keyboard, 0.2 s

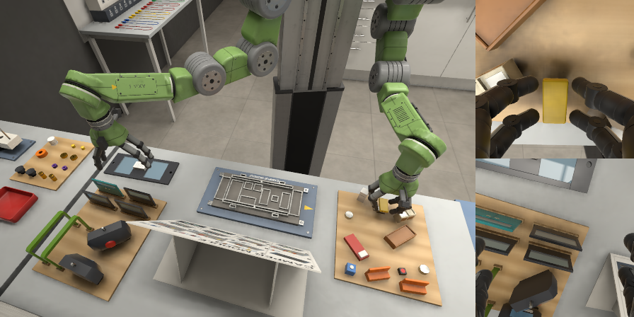R -379 575 523, 0 100 0, 100 0 0, 126, tips 18 -74 147, 18 74 147, -18 74 147, -18 -74 147. L 411 731 438, 0 100 0, -96 0 28, 31, tips 18 23 147, 18 -23 146, -18 -23 147, -18 23 146. Base. Camera 776, -5 74 67, 100 6 0

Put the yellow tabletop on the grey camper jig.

L> x4 thumb 0 -3 0 index 0 3 0 middle 0 3 0 ring 0 -2 0
